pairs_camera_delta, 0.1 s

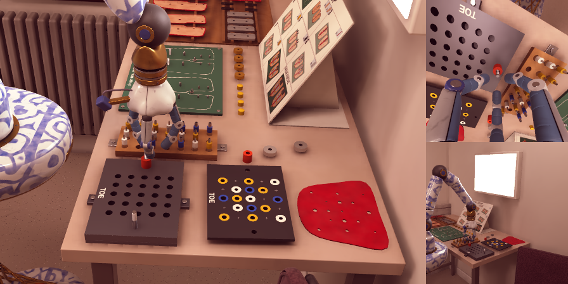R -119 6 1066, -4 81 58, 12 -58 81, 32, tips 0 -24 146, 21 12 147, -21 12 147. Base. Camera 702, 4 -81 -58

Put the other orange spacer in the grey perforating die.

position x=+41 y=-9 z=+7 rotation rx=-0.2 ry=+3.8 rz=+3.3 grip=-1 thumb thumb_x=+0 thumb_y=+1 thumb_z=+0 index index_x=+0 index_y=+0 index_z=+0 middle middle_x=+0 middle_y=+0 middle_z=+0 | base forward=+0 left=+0 turn_left=+0.0
